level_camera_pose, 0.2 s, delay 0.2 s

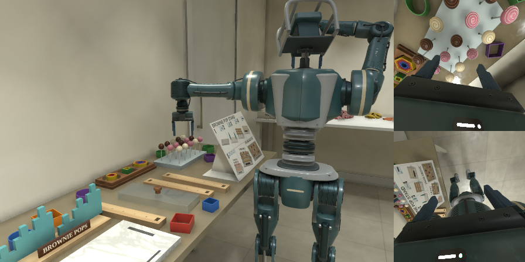R 534 25 1485, 0 100 0, 93 0 -37, 110. L -81 362 1601, 1 100 -1, 100 -1 -5, 88. Base. Camera 527, 0 21 98, 100 2 0
R634506621500600500593500463110 L480591650501600499600499495088 B500500500

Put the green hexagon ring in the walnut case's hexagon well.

L481588651
